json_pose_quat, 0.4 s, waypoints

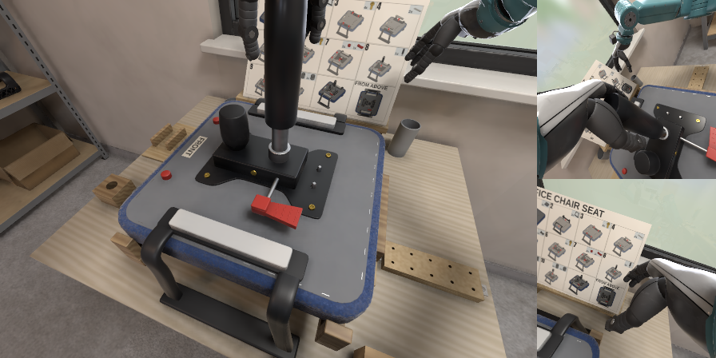R 637 -368 342, 25 37 -90, 83 -56 0, 79, tips 15 0 124, 24 94 125, 6 94 125. L 507 -70 443, -1 0 -100, -50 86 0, 74, tips 16 -5 124, 24 -98 125, 7 -89 125. Base. Camera 197 -11 542, 66 -9 -75, -14 -99 0
{"right": {"position": [0.637, -0.368, 0.342], "rotation": [0.107, -0.859, -0.459, -0.200], "gripper": 0.079, "thumb": [0.015, 0.000, 0.124], "index": [0.024, 0.094, 0.125], "middle": [0.006, 0.094, 0.125]}, "left": {"position": [0.507, -0.070, 0.443], "rotation": [0.003, 0.260, -0.966, -0.001], "gripper": 0.074, "thumb": [0.016, -0.005, 0.124], "index": [0.024, -0.098, 0.125], "middle": [0.007, -0.089, 0.125]}, "base": [0.000, 0.000, 0.000]}

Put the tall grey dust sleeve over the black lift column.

{"right": {"position": [0.677, -0.462, 0.301], "rotation": [0.090, -0.908, -0.298, -0.279]}, "left": {"position": [0.511, -0.058, 0.525], "rotation": [0.007, 0.268, -0.963, 0.001], "gripper": 0.069, "index": [0.024, -0.089, 0.126]}}
